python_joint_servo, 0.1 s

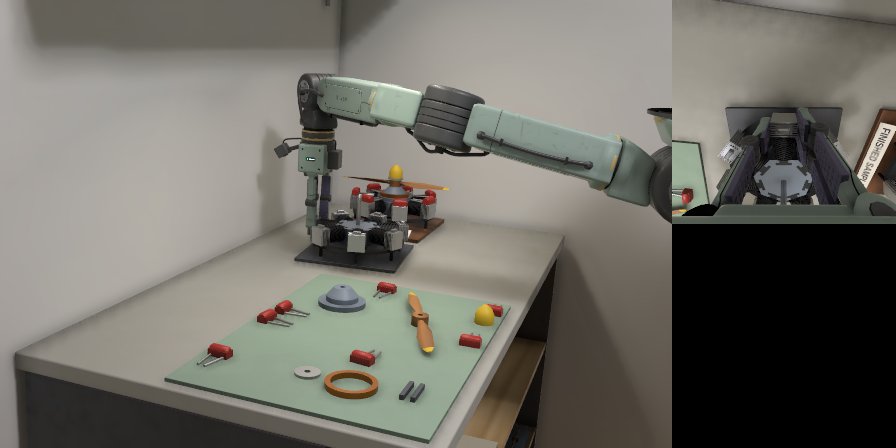R joints -13 102 100 52 74 90 -45, 882 -149 69, 0 0 -100, 12 -99 0, 31. Torso joints 619. Base. Camera 260 1296 442, 36 -90 -24, -92 -38 5
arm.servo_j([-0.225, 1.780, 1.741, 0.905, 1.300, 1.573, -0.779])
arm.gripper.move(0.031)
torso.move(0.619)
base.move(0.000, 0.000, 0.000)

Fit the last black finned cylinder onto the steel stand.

arm.servo_j([-0.226, 1.780, 1.742, 0.907, 1.300, 1.572, -0.780])
arm.gripper.move(0.045)
